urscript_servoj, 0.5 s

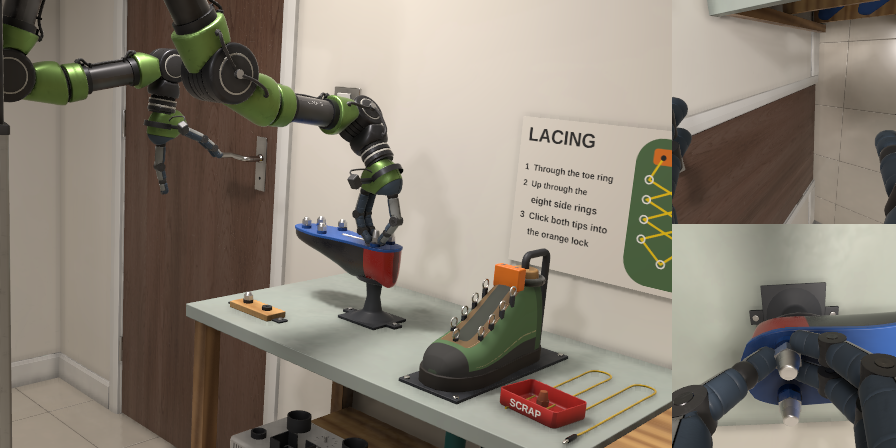R joints -15 25 59 -40 -82 -89, 615 -148 960, 0 1 -100, -34 94 1, 8, tips 0 -13 145, 12 13 146, -12 12 146. L joints 9 -24 126 0 -110 0, 362 264 1036, 53 8 -85, -84 -13 -53, 126, tips 0 75 145, 12 -74 147, -12 -74 147. Torso joints 845. Base. Camera -214 -1496 1287, 47 86 -19, 88 -47 6
servoj([-0.2625, 0.4322, 1.0217, -0.6961, -1.4265, -1.5553]) # right
rq_move(239) # right
set_thumb([0.000, -0.013, 0.145]) # right
set_index([0.012, 0.013, 0.146]) # right
set_middle([-0.012, 0.012, 0.146]) # right
servoj([0.1518, -0.4188, 2.2005, 0.0014, -1.9178, -0.0010]) # left
rq_move(0) # left
set_thumb([0.000, 0.075, 0.145]) # left
set_index([0.012, -0.074, 0.147]) # left
set_middle([-0.012, -0.074, 0.147]) # left
set_torso([0.845])
set_base([0.000, 0.000, 0.0000])

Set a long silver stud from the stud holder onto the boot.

servoj([-0.2316, 0.6193, 0.7212, -0.5259, -1.7696, -0.9017]) # right
rq_move(255) # right
set_thumb([0.000, -0.007, 0.143]) # right
set_index([0.012, 0.008, 0.144]) # right
set_middle([-0.012, 0.007, 0.144]) # right
servoj([0.1530, -0.4210, 2.2028, 0.0017, -1.9172, -0.0023]) # left
set_base([0.000, 0.000, 0.0001])
